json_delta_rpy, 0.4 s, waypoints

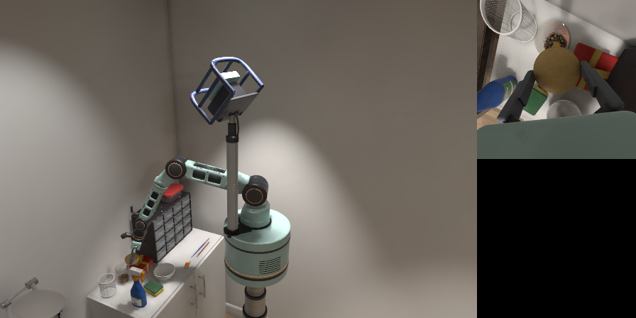R 290 625 947, 5 34 -94, 99 -17 -1, 73. Camera -1302 590 2107, 87 -33 -36, -35 -94 0

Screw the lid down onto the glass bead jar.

{"arm": {"position": {"x": 7.8, "y": 55.4, "z": -16.6}, "rotation": {"roll": 0.5, "pitch": -0.3, "yaw": 2.2}, "grip": 0.79}}
